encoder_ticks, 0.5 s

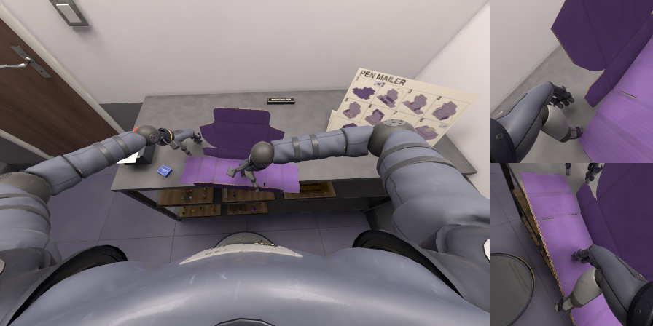R joints 67 29 -103 111 49 -67 65, 380 -37 840, -35 -14 -93, 82 44 -38, 96, tips 16 -9 123, 21 104 125, 4 106 126, -13 107 122, -28 103 103. L joints 52 50 -79 85 80 -29 -3, 565 207 837, -4 -18 -98, -83 55 -7, 52, tips 15 -14 124, 21 -80 125, 4 -80 125, -12 -81 122, -27 -83 109. Torso joints 766. Base. Head -3 60. Camera 115 -3 1460, 50 -3 -87, -5 -100 0
2809,2374,873,3306,2603,1288,2788,96,16,-9,123,21,104,125,4,106,126,-13,107,122,-28,103,103,2642,2622,1153,3014,2962,1716,2011,52,15,-14,124,21,-80,125,4,-80,125,-12,-81,122,-27,-83,109,766,0,0,2048,2014,2734

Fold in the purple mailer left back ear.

2805,2369,870,3284,2637,1292,2766,96,15,-8,123,21,106,124,5,110,126,-13,107,122,-28,104,103,2591,2627,1146,3116,2756,1735,2196,52,15,-13,124,21,-80,125,4,-80,125,-12,-81,122,-27,-83,109,766,0,0,2048,2014,2734
